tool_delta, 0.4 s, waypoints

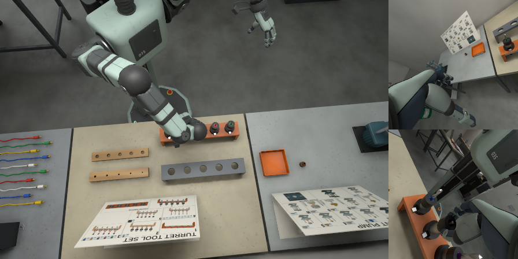R -50 915 343, -3 100 1, -44 -2 90, 27, tips 13 19 104, 20 59 105, 5 60 105, -8 36 47. L 264 733 663, 0 100 0, -71 0 71, 81, tips 13 10 103, 18 -89 104, 3 -89 105, -11 -90 102. Base. Camera 1087, 0 94 34, 100 0 0

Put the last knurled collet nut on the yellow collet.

R499501520502497506485t501512497i499493499m500494498r500500500 L500500500 B500500500
